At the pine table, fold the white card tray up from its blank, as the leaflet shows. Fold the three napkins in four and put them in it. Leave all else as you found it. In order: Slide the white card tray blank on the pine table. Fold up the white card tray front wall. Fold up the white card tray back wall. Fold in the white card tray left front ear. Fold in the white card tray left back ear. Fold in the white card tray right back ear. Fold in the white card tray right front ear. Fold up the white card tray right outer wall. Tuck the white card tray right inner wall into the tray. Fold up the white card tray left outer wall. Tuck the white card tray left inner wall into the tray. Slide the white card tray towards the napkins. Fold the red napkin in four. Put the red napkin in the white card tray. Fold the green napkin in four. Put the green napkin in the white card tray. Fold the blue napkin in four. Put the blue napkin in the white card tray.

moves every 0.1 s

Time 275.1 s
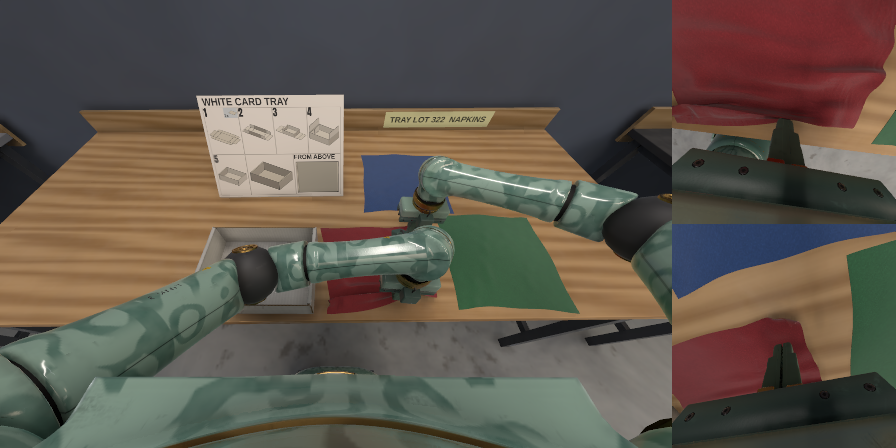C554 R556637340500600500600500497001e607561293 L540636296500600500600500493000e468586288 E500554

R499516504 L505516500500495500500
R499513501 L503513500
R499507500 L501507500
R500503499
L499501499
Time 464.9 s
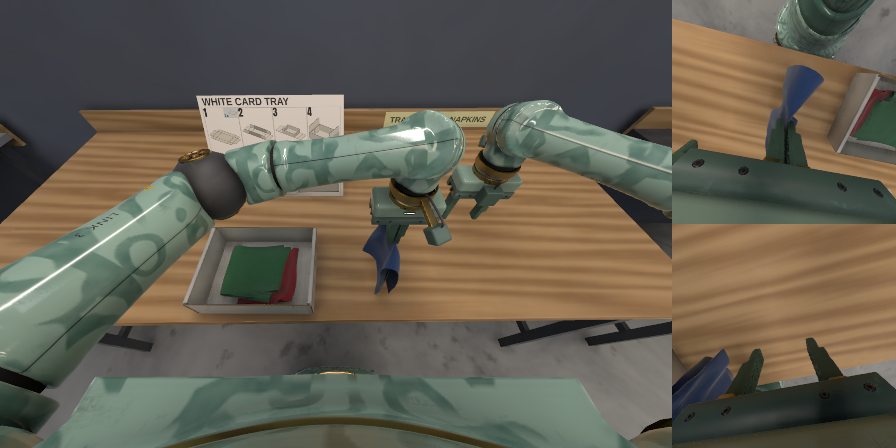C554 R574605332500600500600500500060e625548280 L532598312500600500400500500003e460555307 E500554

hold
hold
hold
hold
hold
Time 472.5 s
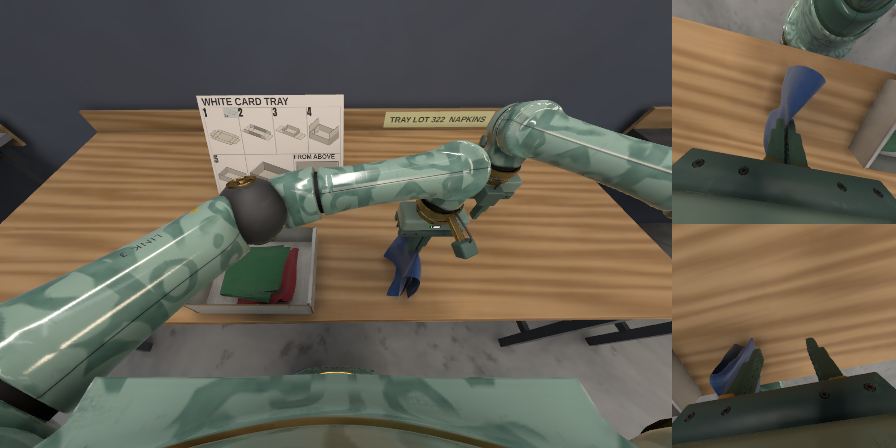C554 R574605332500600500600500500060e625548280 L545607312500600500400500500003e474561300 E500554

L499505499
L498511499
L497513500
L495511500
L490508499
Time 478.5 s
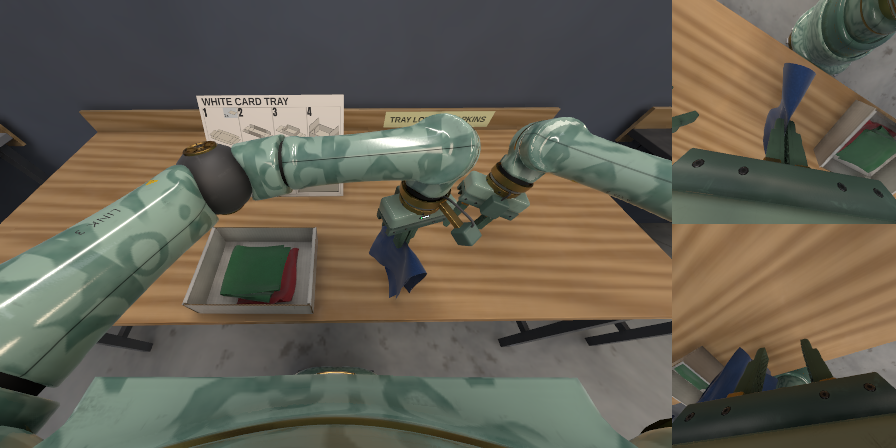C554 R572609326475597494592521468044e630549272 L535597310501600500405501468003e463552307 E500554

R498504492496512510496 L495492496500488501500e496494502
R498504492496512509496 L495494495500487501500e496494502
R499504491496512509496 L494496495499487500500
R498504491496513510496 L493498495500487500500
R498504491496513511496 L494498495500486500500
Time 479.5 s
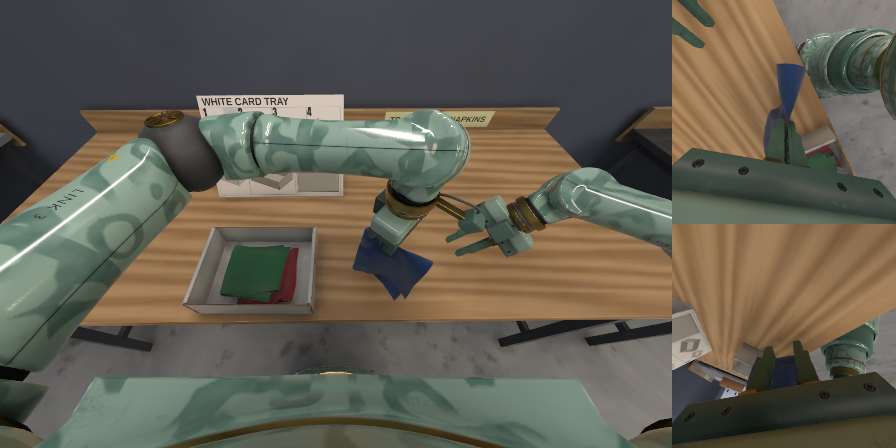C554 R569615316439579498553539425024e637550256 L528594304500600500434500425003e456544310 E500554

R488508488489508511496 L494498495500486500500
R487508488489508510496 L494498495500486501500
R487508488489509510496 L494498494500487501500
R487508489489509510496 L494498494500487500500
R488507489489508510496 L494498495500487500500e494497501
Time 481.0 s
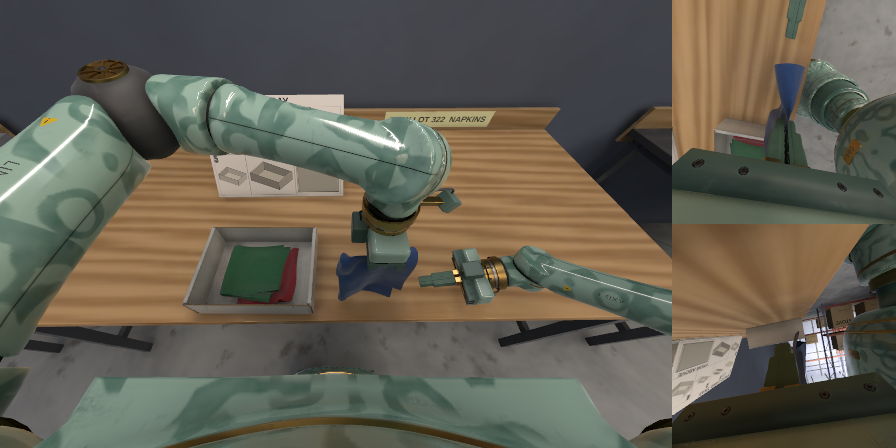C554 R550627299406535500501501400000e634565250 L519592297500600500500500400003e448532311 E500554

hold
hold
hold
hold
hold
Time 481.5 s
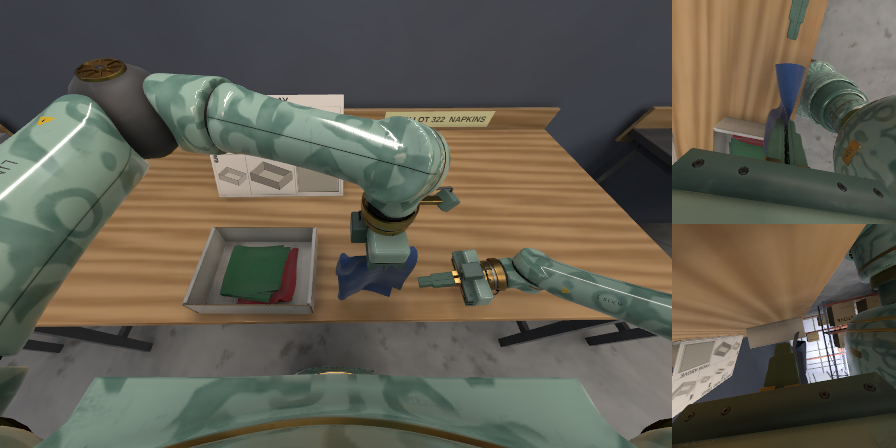C554 R550627299406534500500500400000e634566249 L519592297500600500500500400003e448532311 E500554

hold
hold
hold
hold
hold
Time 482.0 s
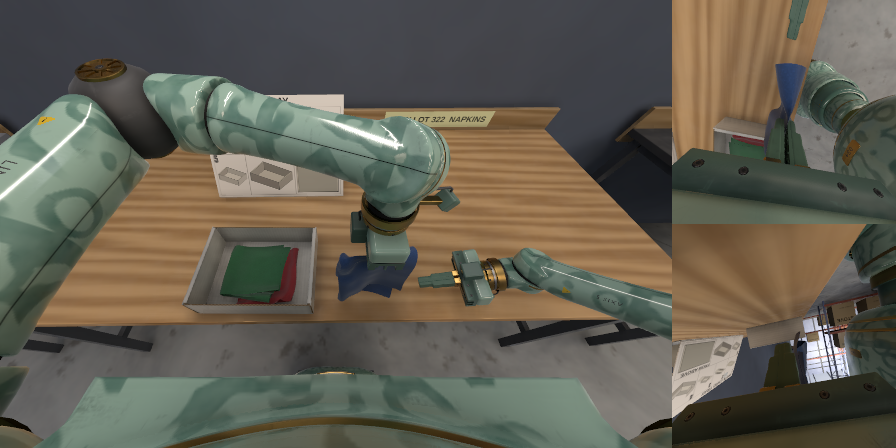C554 R550627299406534500500500400000e634566249 L519592297500600500500500400003e448532311 E500554

hold
hold
hold
hold
hold
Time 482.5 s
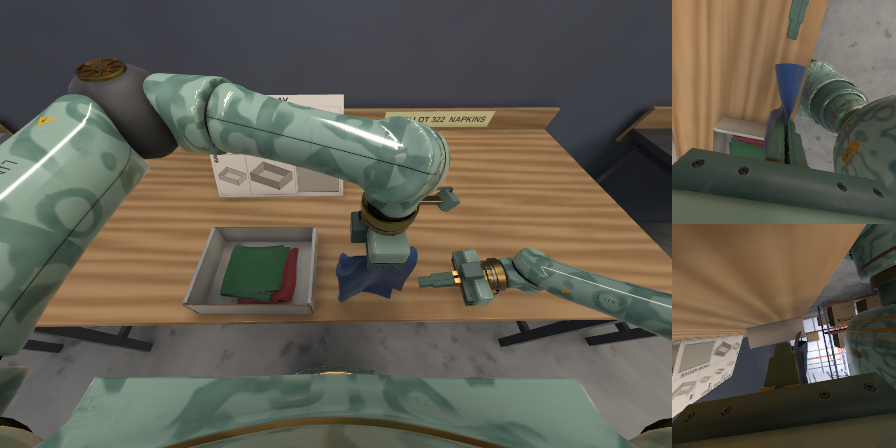C554 R550627299406534500500500400000e634566249 L519592297500600500500500400003e448532311 E500554

hold
hold
R493501499
R487502499e496510499
R485501499e495513497
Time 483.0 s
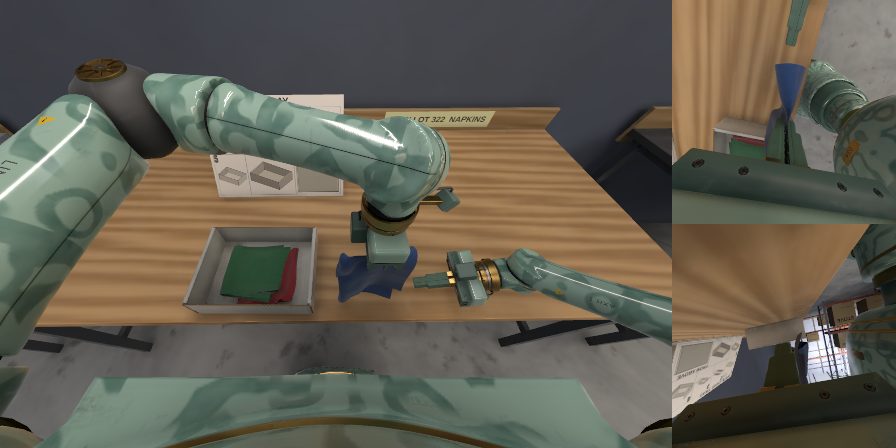C554 R547628299406534500500500400000e633568249 L519592297500600500500500400003e448532311 E500554

R484501498e495512498
R484502498e495510501
R483502499
R483501499
R482500499
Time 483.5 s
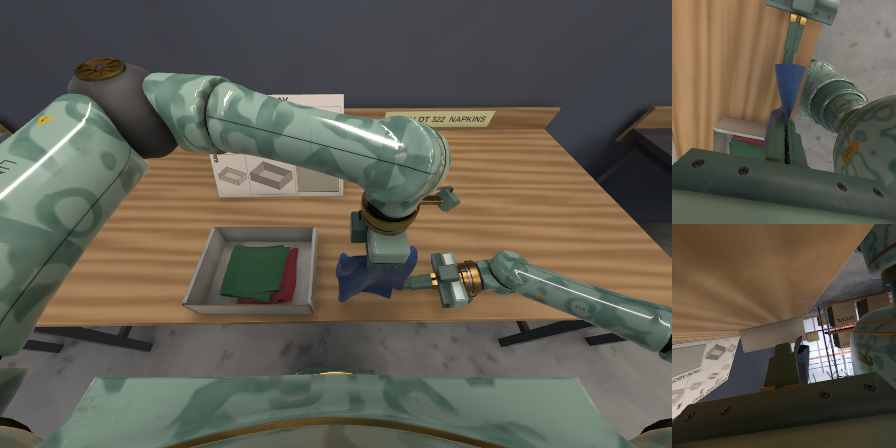C554 R538629298406534500500500400000e630573250 L519592297500600500500500400003e448532311 E500554

R482500499
R482500498
R486498495
R490495492
R495491492
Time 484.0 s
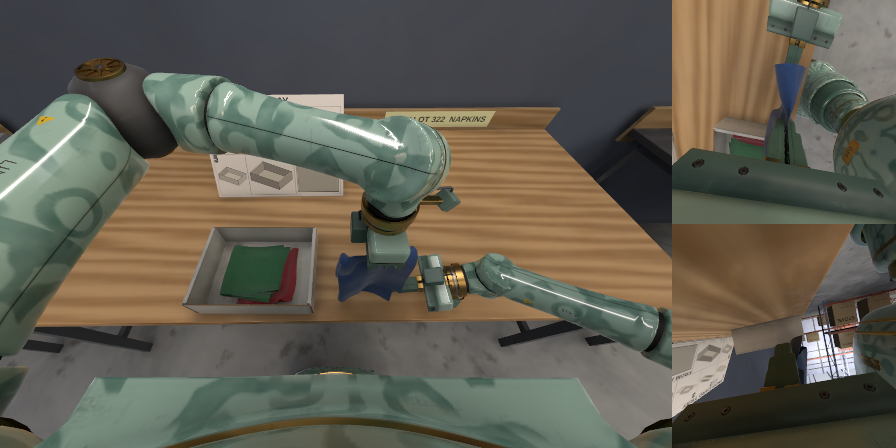C554 R529627296406534500500500400000e628576251 L519592297500600500500500400003e448532311 E500554

R499487494
R500485498
R499484500
R500484500
R500485500
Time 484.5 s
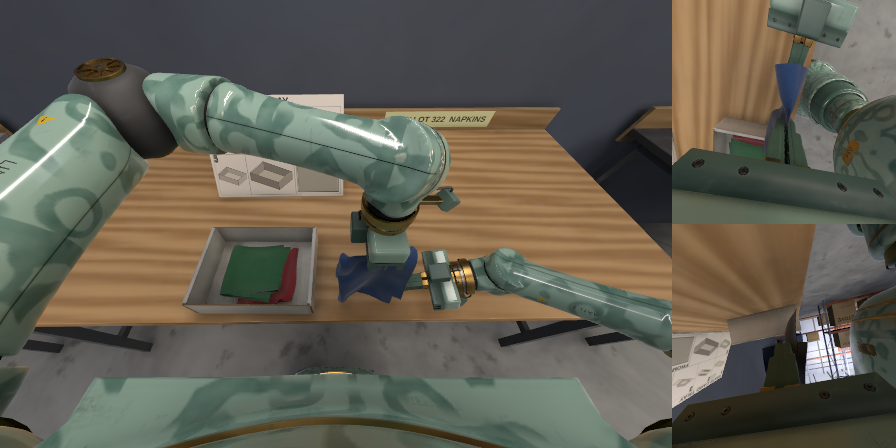C554 R529619295406534500500500400000e631571251 L519592297500600500500500400003e448532311 E500554

R500491500
R500497500
hold
hold
hold
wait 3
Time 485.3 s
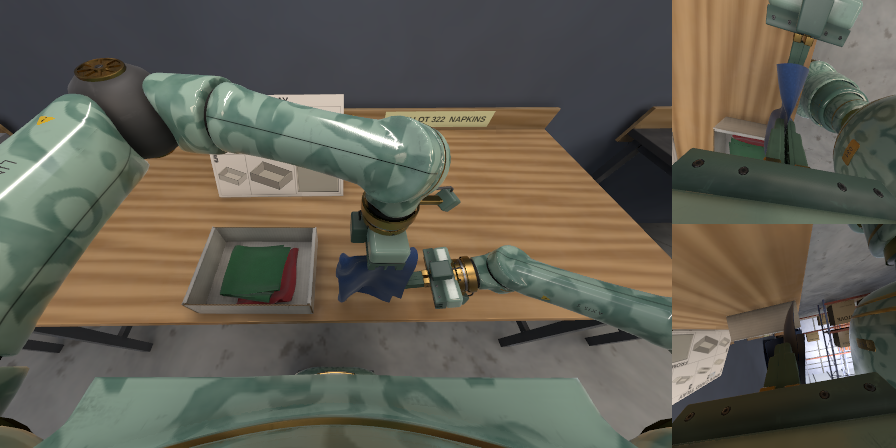C554 R529618295406534500500500400000e632570251 L519592297500600500500500400003e448532311 E500554

hold
R494497500
R487494501
R484492501
R484492501
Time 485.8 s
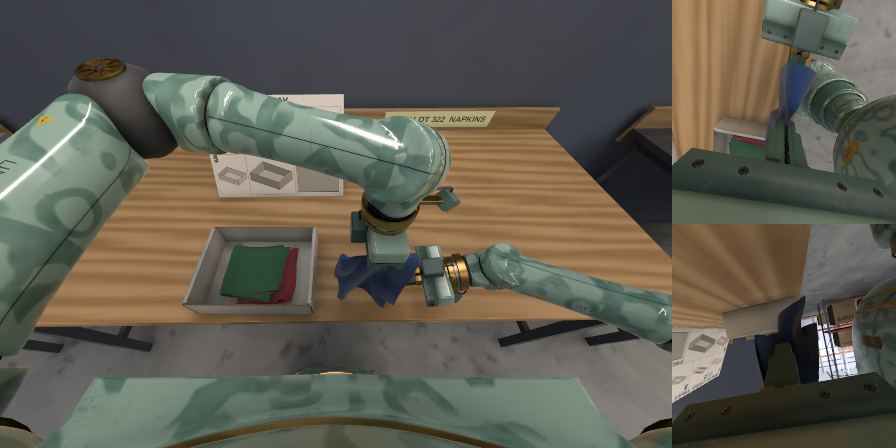C554 R525616296406534500500500400000e630571254 L519592297500600500500500400003e448532311 E500554

R485492501
R486493500
R492495500
hold
R500500500
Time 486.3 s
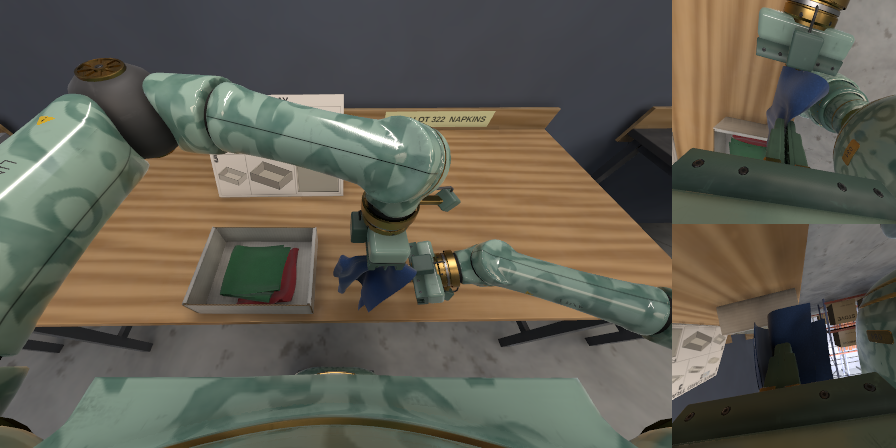C554 R519613296406534500500500400000e629572257 L519592297500600500500500400003e448532311 E500554

hold
hold
hold
hold
R500502506 L500504499
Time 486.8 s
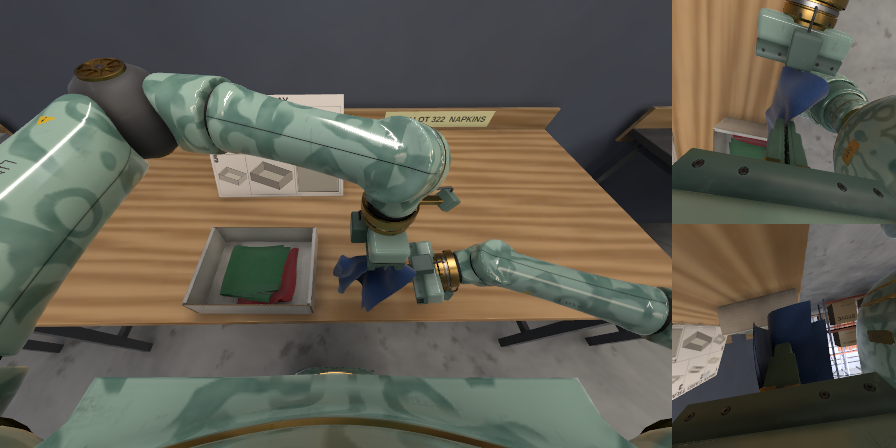C554 R519613297406534500500500400000e629572257 L519592297500600500500500400003e448532311 E500554

R500504513 L500508500
R500504516 L500509500
R500505516 L499509500
R500505516 L500509500
R500504516 L500509500
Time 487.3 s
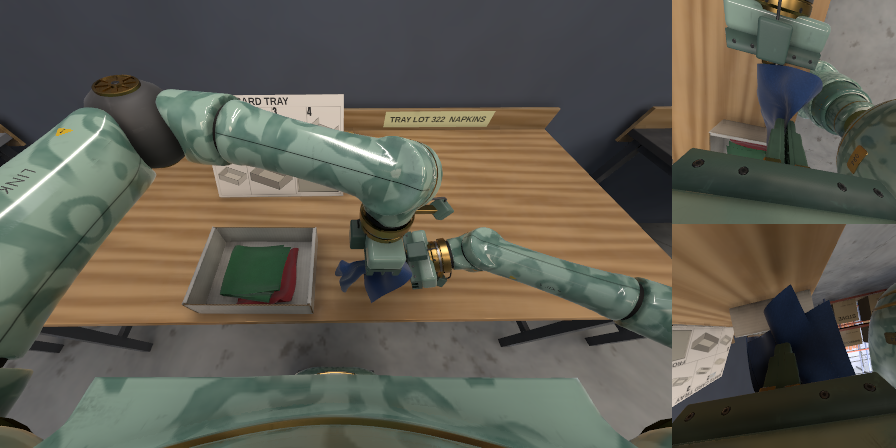C554 R519616305406534500500500400000e625575261 L519597297500600500500500400003e448535311 E500554

R500502514 L500509500
R500501512 L500509500
R500500511 L500510500
R500499511 L499510501
R500499511 L499509501
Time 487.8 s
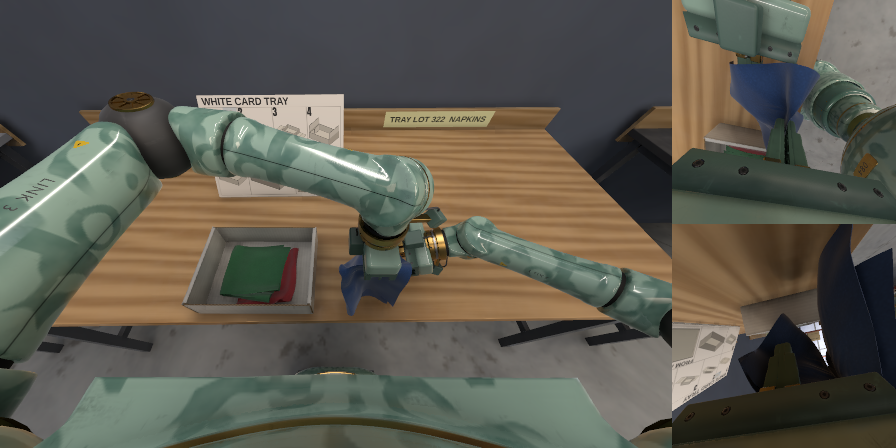C554 R519616312406534500500500400000e623577264 L519603297500600500500500400003e448540311 E500554

R500500511 L500509501e499511499
R500502510 L500511502
R500505508 L500512504
R500506508 L500513505
R500505508 L499512505
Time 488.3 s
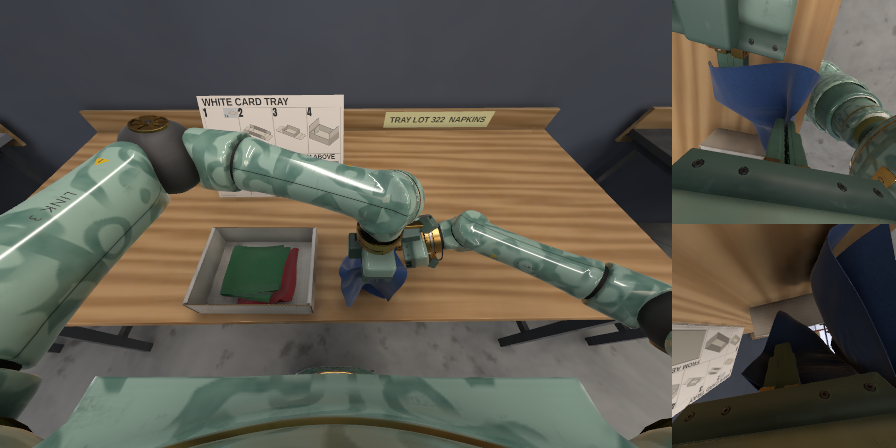C554 R519619318406534500500500400000e620579267 L519610300500600500500500400003e448546310 E500554

R500505508 L499512505
R500506508 L500512505
R500508510 L500513508
R500509513 L500515510
R500510514 L500515512
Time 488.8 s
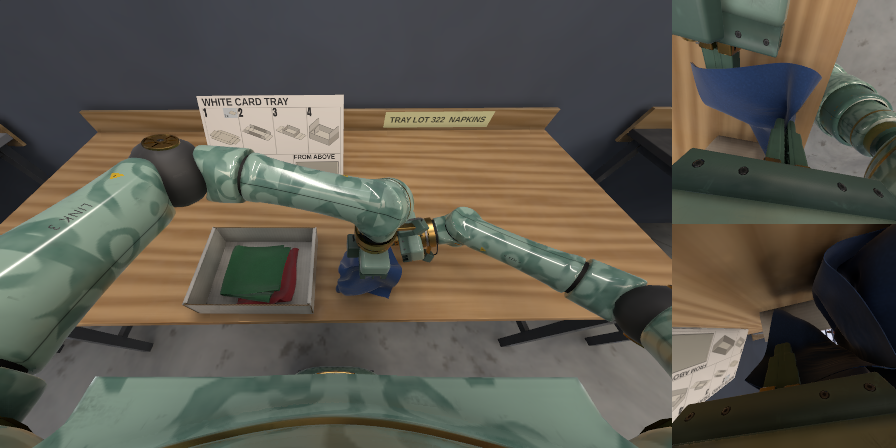C554 R519623324406534500500500400000e616582270 L519617304500600500500500400003e447552310 E500554

R500510513 L499515512
R500510513 L500515512
R500510513 L500514511
R500506508 L500508507
hold
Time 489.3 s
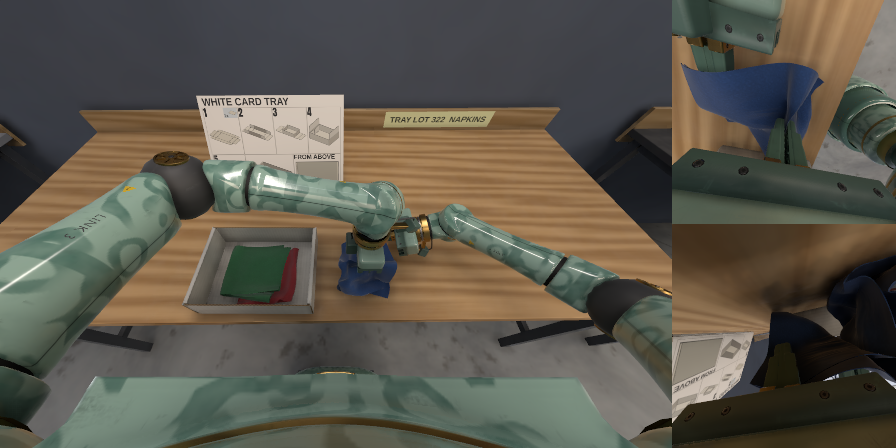C554 R519628330406535500501500400000e610585273 L519624310500600500500500400003e448557308 E500554

hold
hold
L499500500
hold
R500495498 L500495498
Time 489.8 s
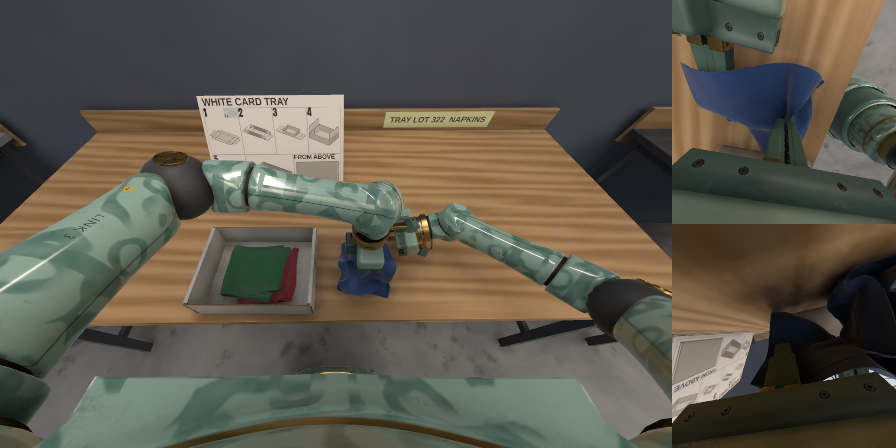C554 R519628330406535500500500400000e610585273 L519624310500600500500500400003e447557308 E500554

R500485496 L501484496
R500477494 L501476494
R499475493 L500474494
R500475493 L500474494
R500475494 L500474494
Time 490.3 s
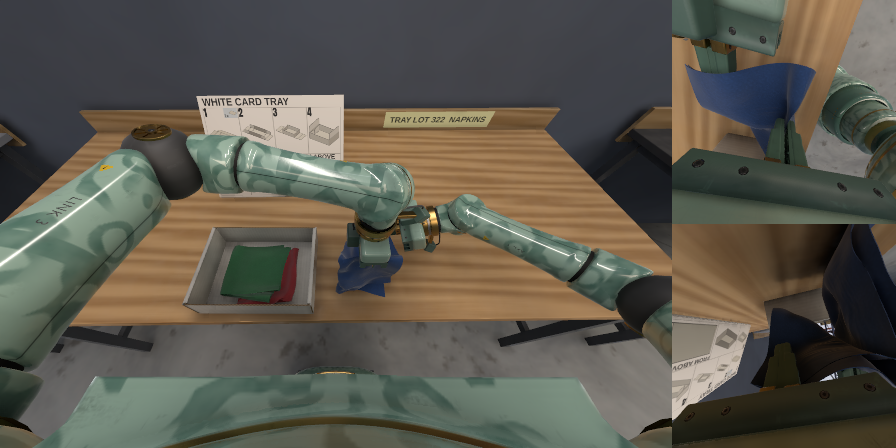C554 R519615327406535500500500400000e616579272 L519611307500600500500500400003e447548310 E500554

R499478491 L500477492e500486502
R499485487 L500484487
R500489484 L500489484
R500490482 L500490483
R500490482 L500490482
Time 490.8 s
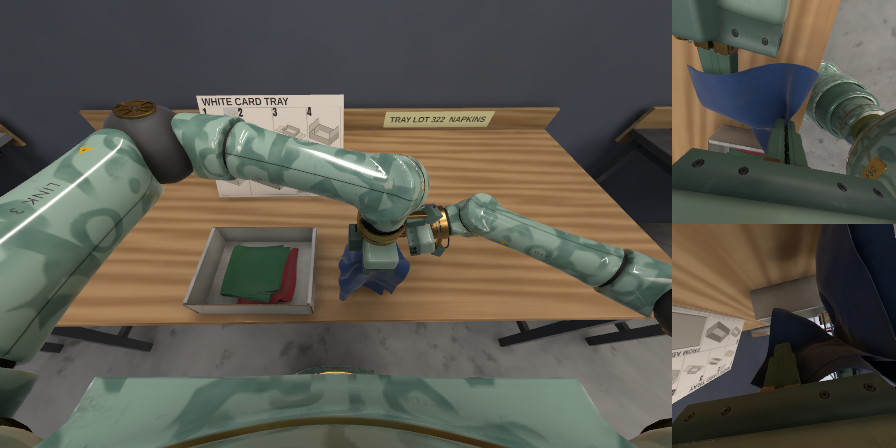C554 R519608319406535500500500400000e622574269 L519603299500600500500500400003e448542311 E500554

R499490483e509491494 L500490483
R499492486e507492496 L500493486
R500496493 L500496493
hold
hold
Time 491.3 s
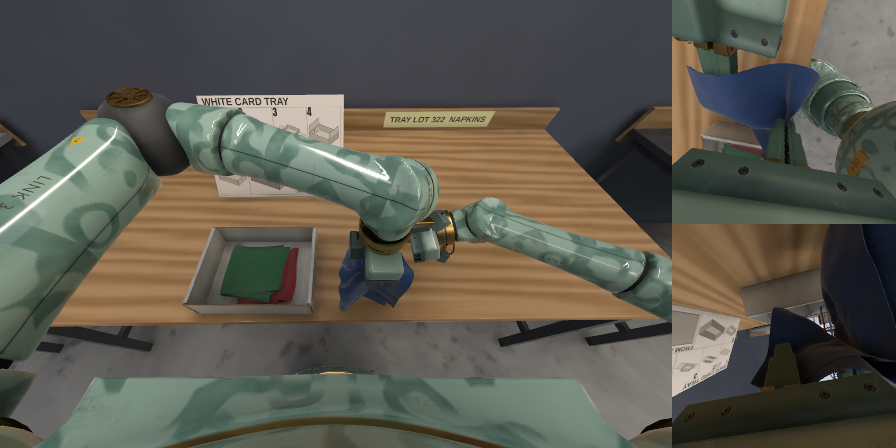C554 R519605314406535500500500400000e625571267 L519600295500600500500500400003e449538311 E500554

hold
hold
hold
hold
hold
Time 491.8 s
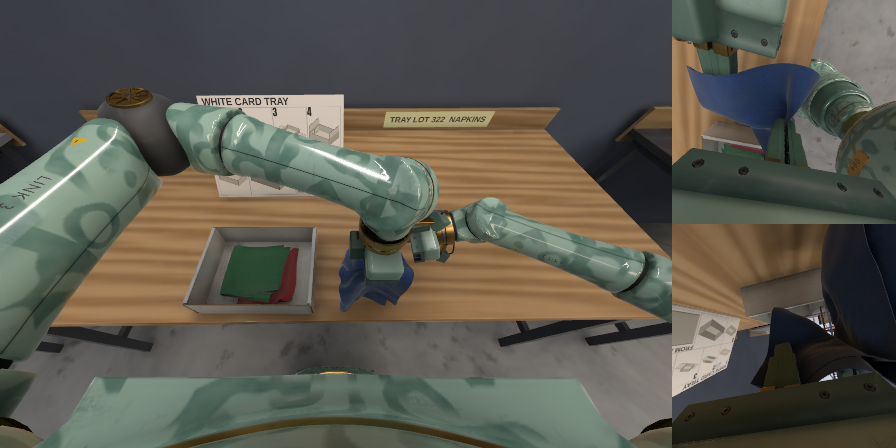C554 R519605314406535500500500400000e625571267 L519600295500600500500500400003e449539311 E500554

hold
hold
hold
hold
hold
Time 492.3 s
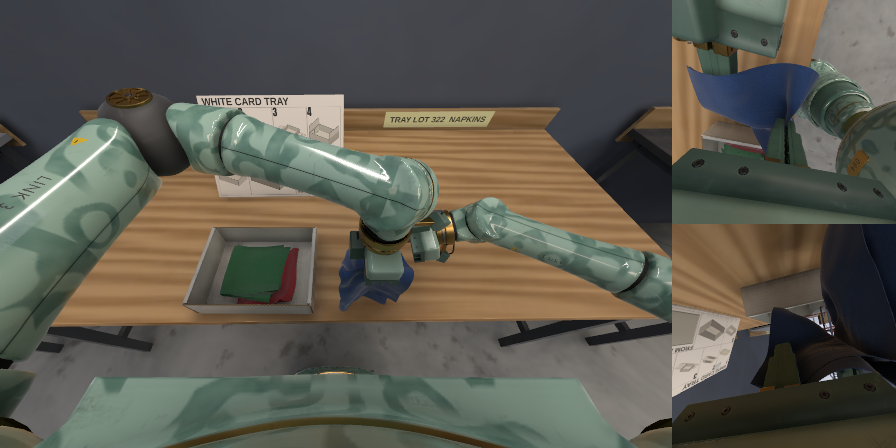C554 R519605314406535500500500400000e625571267 L519601295500600500500500400003e449539311 E500554

hold
hold
hold
hold
hold
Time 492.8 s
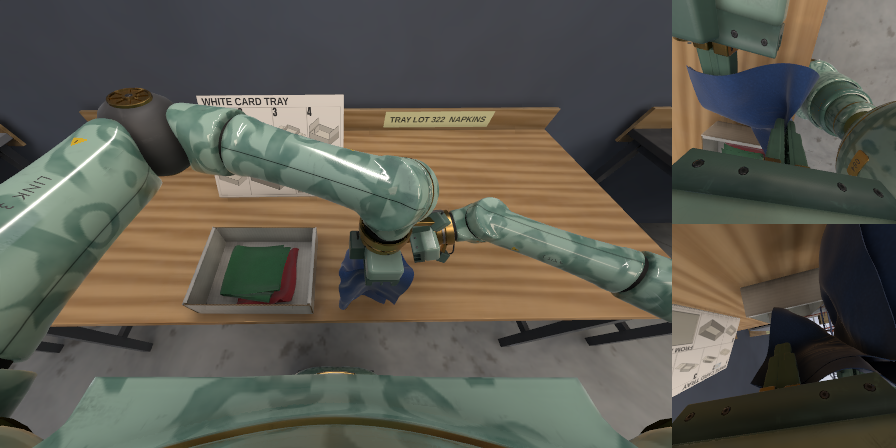C554 R519605314406535500500500400000e625571267 L519601295500600500500500400003e449539311 E500554

hold
hold
R500500497 L500500497
R500500487 L500500487495500500500
R500501476 L500500476491500500500
R499501471 L500501471489500500500
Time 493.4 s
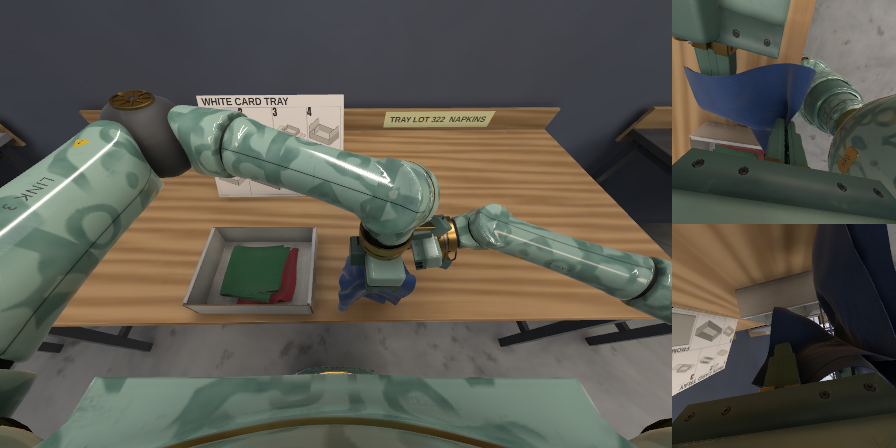C554 R519605311406535500500500400000e627570264 L519601291500600495500495400003e449539311 E500554

R499501470 L500501470488500500500
R500501470 L500500470488500500500e501513499
R500502473 L500502472489500500500
R499510483 L500511482493500500500
R500519494 L500520494
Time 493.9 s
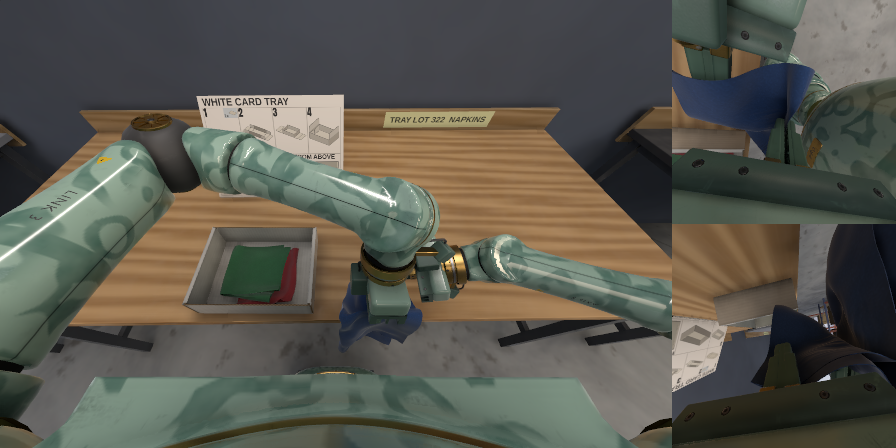C554 R519607296406534501500500400000e630569257 L519602276500597475500475403003e450546310 E500554

R500523499 L500523499
R500523500 L500523500499499500500
R500522499 L499524499
R500521501 L499522500
R500514510 L500515509503500500500
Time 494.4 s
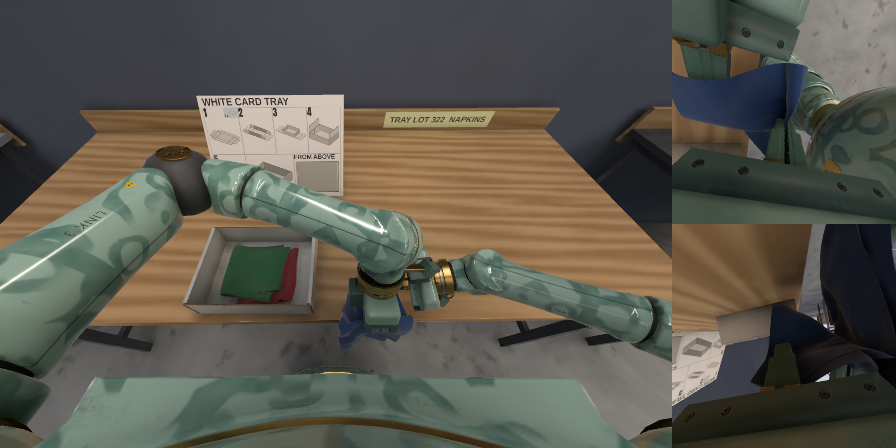C554 R519620295406534500500500400000e627576256 L519616275500596473501473404003e450556309 E500554

R500506518 L500507518505500499500
R500502522 L500503522506500499500
R500501523 L499503522506500500500e498500500
R500502522 L499503522506500501500e499501500
R500502522 L500504523506500500500
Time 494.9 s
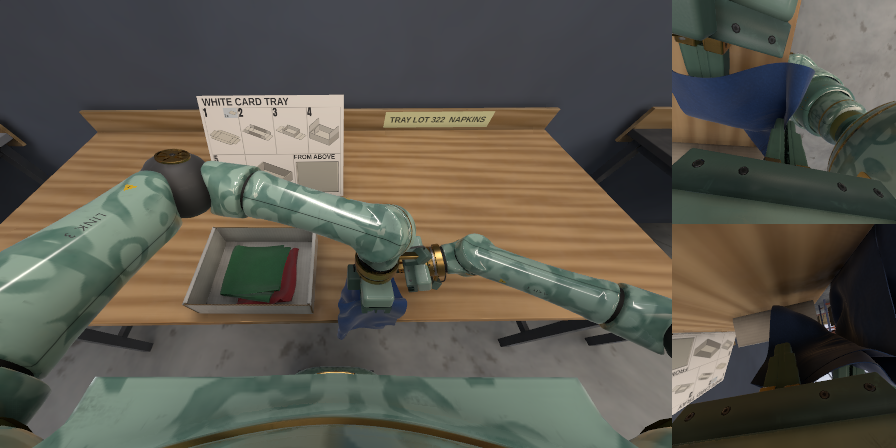C554 R519623305406534500500500400000e623579261 L519619285500598482500482402003e448556309 E500554

R501505523 L500506523507500500500
R500507524 L499508523507500500500
R500508524 L500509524506500500500
R500508525 L500509524506500500500
R500508524500501500500 L500509524507500500500
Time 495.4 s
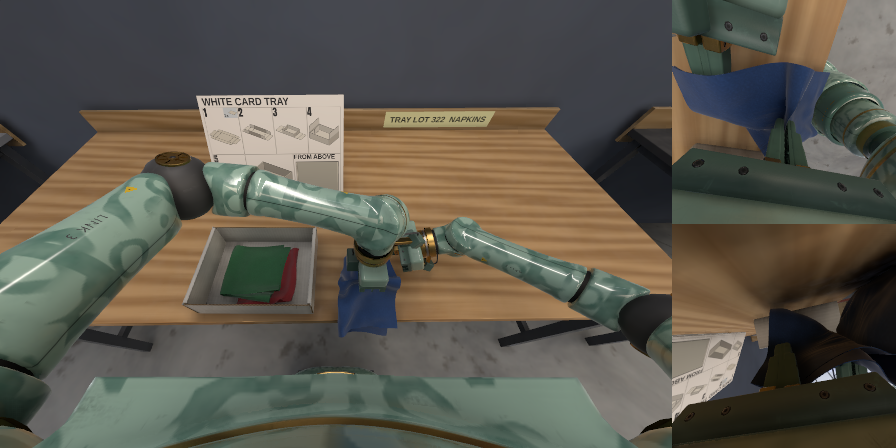C554 R519627320406534500501500400000e616583268 L519624300500600494500494400003e448557308 E500554

R500507522 L499509522506500500500
R500504513 L499505513
R500501504 L500501504
L500500499501500500500
hold
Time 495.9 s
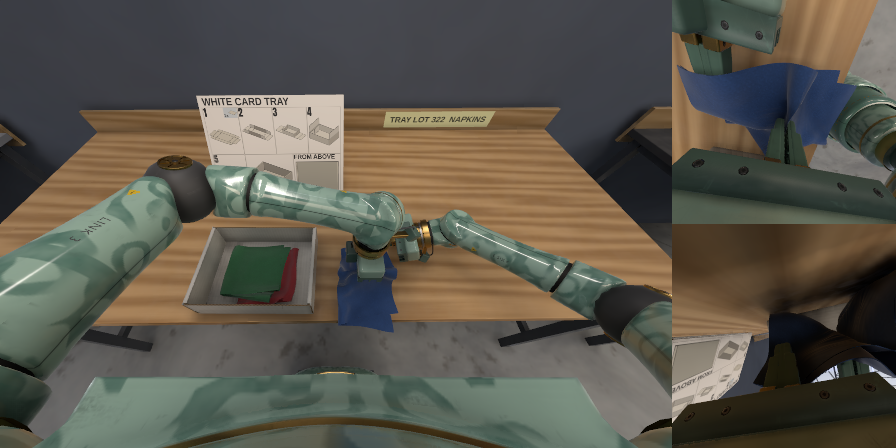C554 R519629326406534500500500400000e612585271 L519626306500600500500500400003e448558308 E500554

L500499500
L500499500
R500500499
hold
hold
R500502509 L500505508
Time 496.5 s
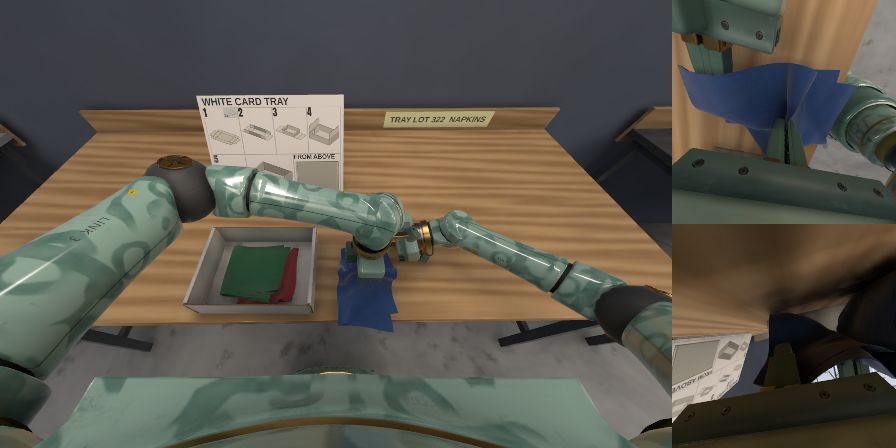C554 R519629326406534500500500400000e612585271 L519626306500600500500500400003e448558308 E500554

R500505517 L500511516
R500506520 L500513519
R500506520e483507510 L500512518
R500506520500500500500e480510508 L500512517
R500506518e480509508 L500512517
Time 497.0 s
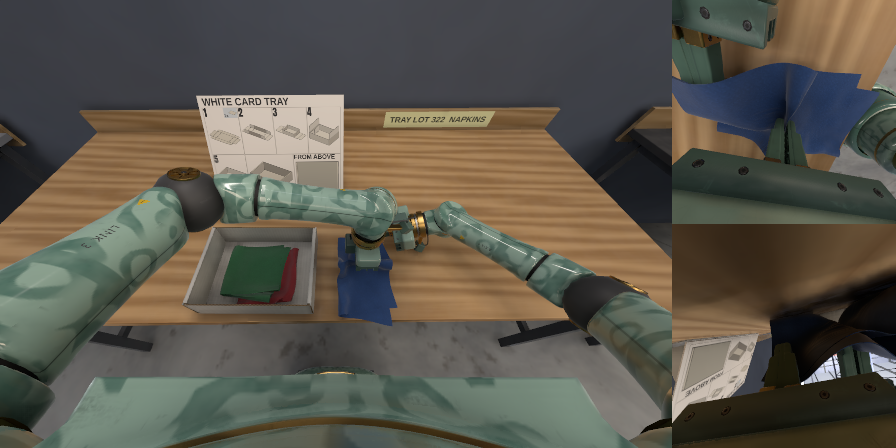C554 R519632335406534500500500400000e603588276 L519632315500600499500499400003e449563306 E500554

R500505515e485505508 L500509514
R500503512 L499507510
R500503510 L499506508
R500502509 L500506508
R500503510e488503505 L500506508
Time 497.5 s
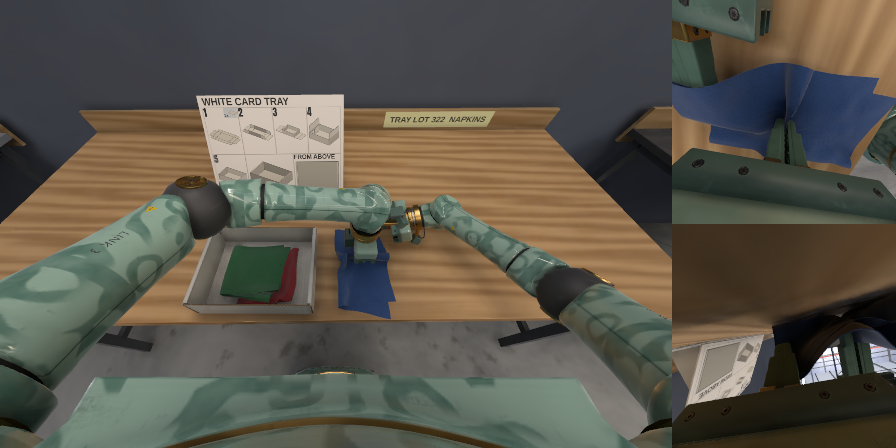C554 R519634343406534500500500400000e597589281 L519637321500600500500500400003e451565305 E500554

R500503511500501500500e487504505 L500506508
R502502515500504500500
R504501521500508500500 L500500501
R505501523500509500500
R507501523500509500500
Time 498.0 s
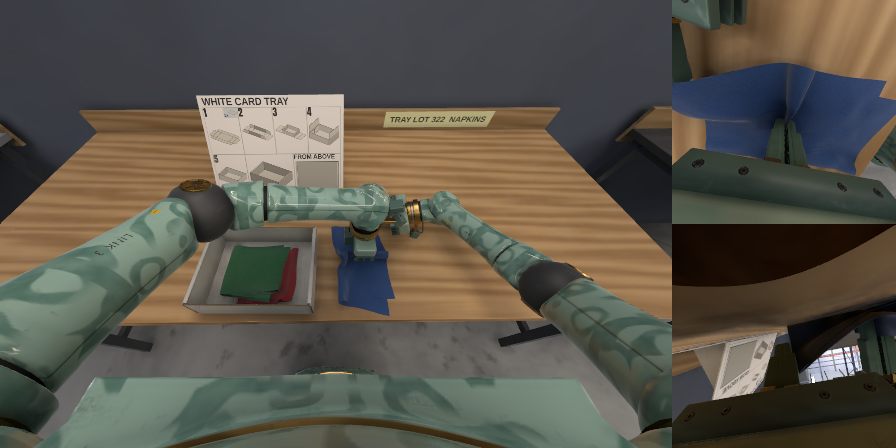C554 R521636353406534508491500400000e591590283 L519639324500600500500500400003e451566305 E500554

R511499519500509499500
R516497513500508497500
R522495506500506496500
R525494501499504496500
R526493499499504496500
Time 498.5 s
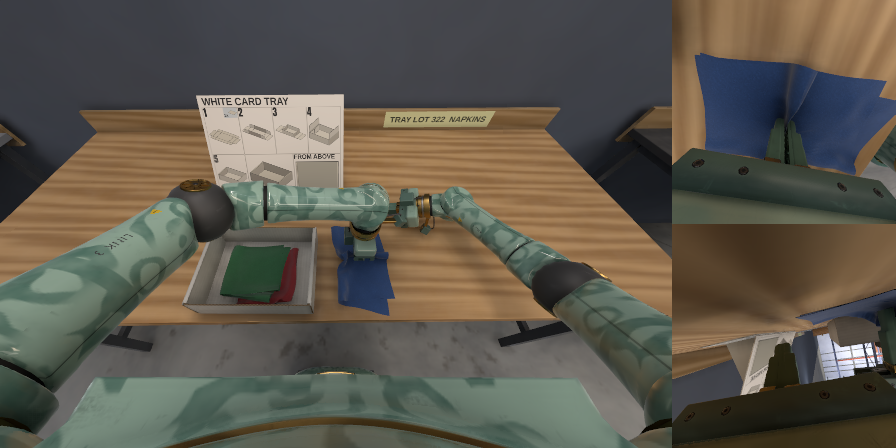C554 R530634359410539520478500402000e597588282 L519639324500600500500500400003e451566305 E500554

R526493500499504496500
R525493500499504497500
R524493500499504497500
R522494499499503496500
R520494500500503497500
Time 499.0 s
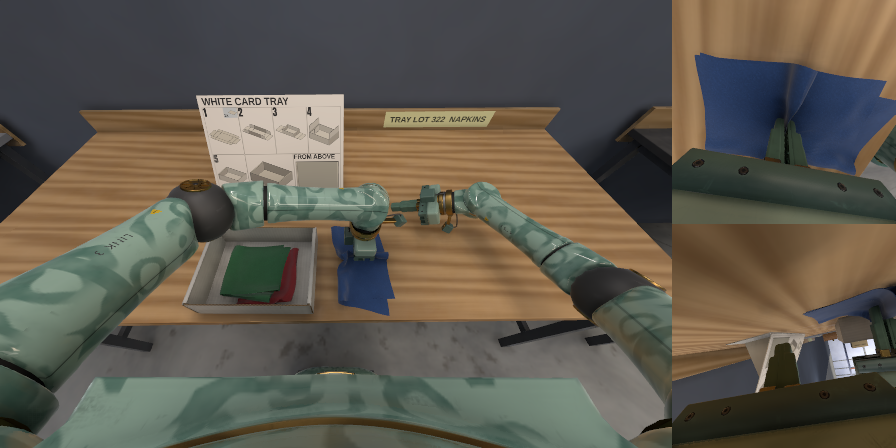C554 R544631360415546526471500404000e607584278 L519639324500600500500500400003e451566305 E500554

R512496500500502499500
hold
hold
hold
L500503499
L500506500
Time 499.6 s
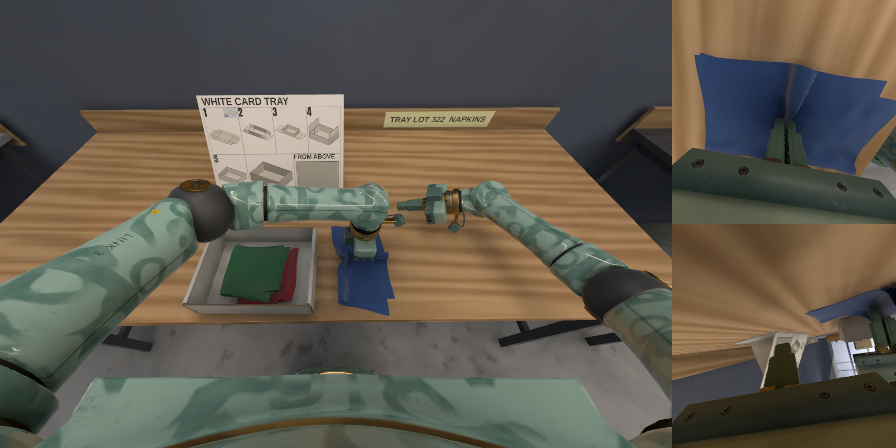C554 R547630360416547527469500405000e609583277 L519640324500600500500500400003e452567305 E500554

L500506500
L500505500500500500511
L500503502
L499501505500500500514
L499501506
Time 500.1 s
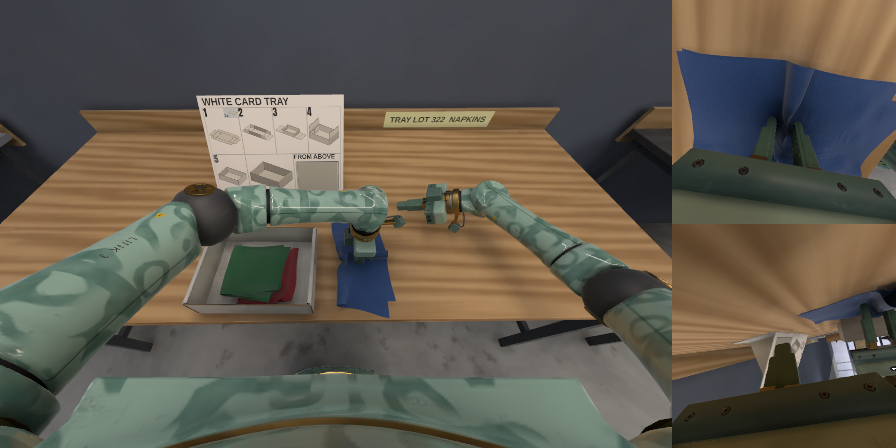C554 R547630360416547527469500405000e609583277 L519642325500600500500500400022e452568304 E500554

R500500500 L499501505500500500508
L500501501
L500501497500500500508
L499501495
L499501495500500500508
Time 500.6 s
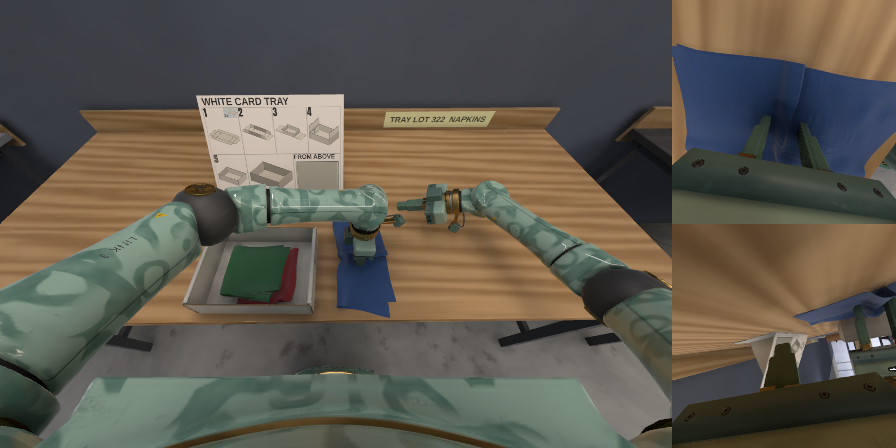C554 R547630360416547527469500405000e609583277 L519642325500600500500500400038e452568304 E500554

L500501495
L500501494500500500508
L499501494
L499501495499500500508
L500501494
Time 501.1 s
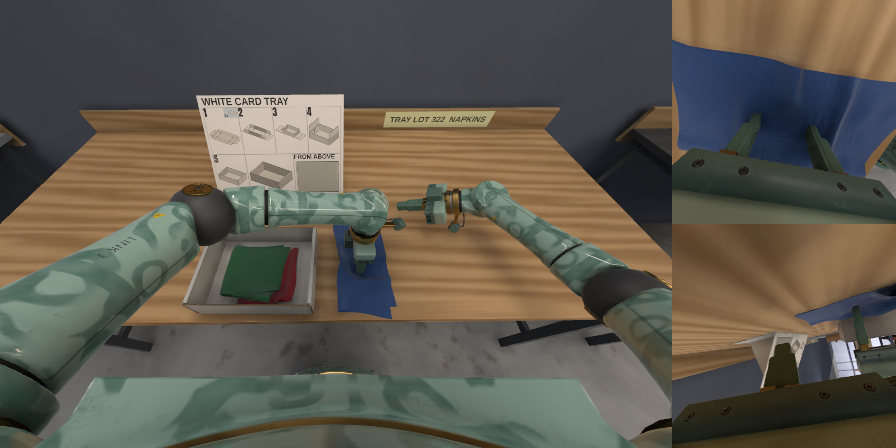C554 R547630360416547527469500405000e609583277 L519642323500600500500500400062e451568304 E500554

L500501494
hold
hold
hold
R493500490499498496500 L500490496500500500496
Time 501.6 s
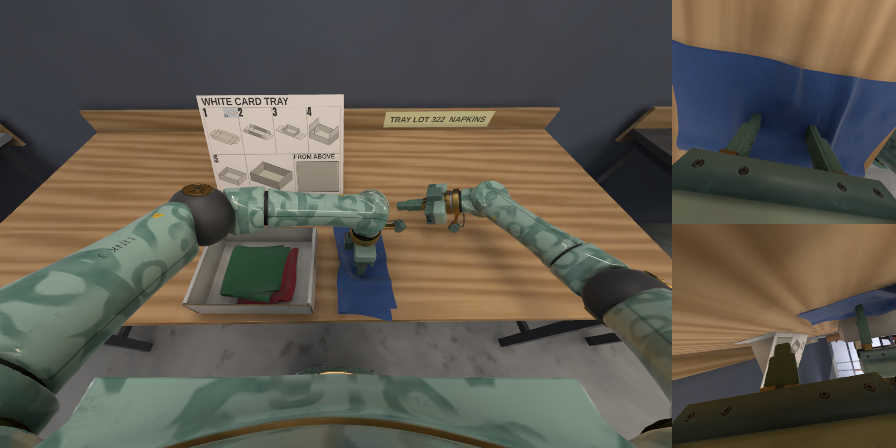C554 R547630360416547527469500405000e609583277 L519642322500600500500500400062e451568304 E500554

R486501480498495492500 L502479492
R483501475498494490500 L507481484500500500496
R482501473498494490500 L512490475
R481501472497494490500 L515496468499500500496
R482502473497493489500 L517498465
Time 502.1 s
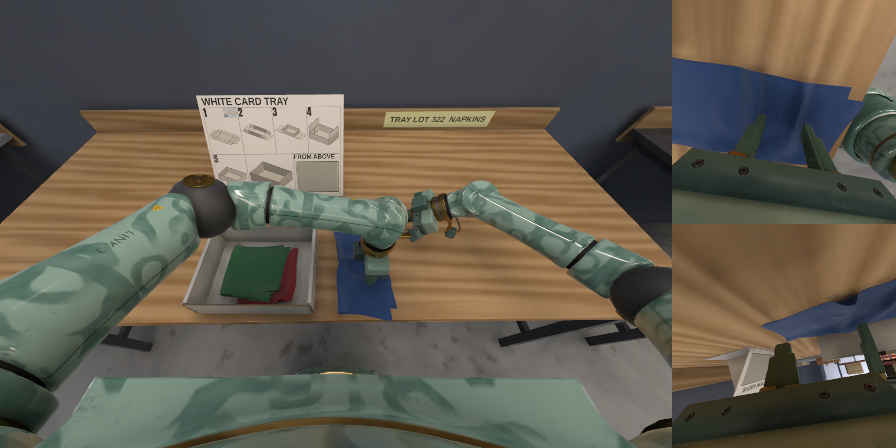C554 R537631345424564516480501402000e614578275 L525635309500600500500500400050e453564305 E500554

R483505475497494490500 L516500465500500500496
R486509479498495493500 L515502468
R490517486499497496500 L512509475500500500496
R493522491 L508517483
R496517496 L505515492500500500496
